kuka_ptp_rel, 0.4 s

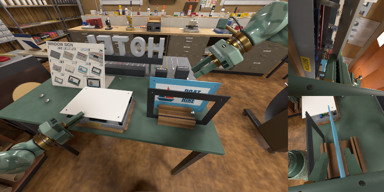R joints 113 59 -85 97 -81 89 -68, 525 -208 253, 10 63 -77, 99 -16 0, 36. L joints 57 91 -95 126 60 46 66, 434 286 82, 80 -60 1, 0 1 100, 3. Torso joints 261. Base. Head 0 44. Camera 181 0 450, 72 0 -70, 0 -100 0

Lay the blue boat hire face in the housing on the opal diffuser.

L: PTP_REL {A1 -0.87, A2 -1.72, A3 -0.40, A4 -2.20, A5 -0.94, A6 1.08, A7 -0.62}
L: GRIP(0.5)
